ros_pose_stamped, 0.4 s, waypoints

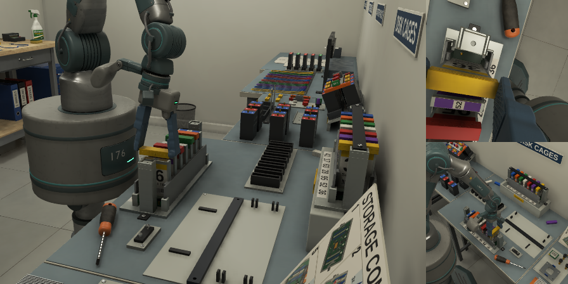R 385 -148 999, -16 -17 -97, -95 -24 20, 74. Base. Camera 1017 -831 1343, -50 79 -34, 84 54 2
pose: {position: {x: 0.3847, y: -0.1482, z: 0.9993}, orientation: {x: 0.787, y: -0.606, z: -0.013, w: 0.118}}
gripper: {position: 0.0743}
base: {forward: 0.0000, left: 0.0000, turn_left: 0.000}

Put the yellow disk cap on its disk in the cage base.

pose: {position: {x: 0.3850, y: -0.1477, z: 0.9782}, orientation: {x: 0.786, y: -0.606, z: -0.010, w: 0.117}}
gripper: {position: 0.0651}
